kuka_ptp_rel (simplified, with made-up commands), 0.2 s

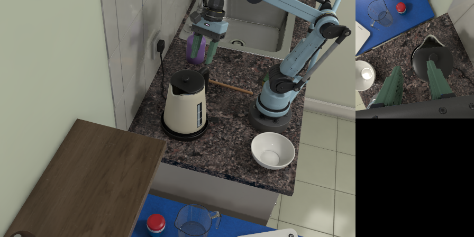R joints -30 -20 68 20 81 115, 206 204 1249, -4 38 -93, 100 5 -2, 42. Camera -272 1079 2065, 36 -56 -75, -82 -57 4

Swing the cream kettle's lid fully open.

PTP_REL {A1 6.84, A2 -0.72, A3 7.43, A4 8.11, A5 1.11, A6 -9.00}
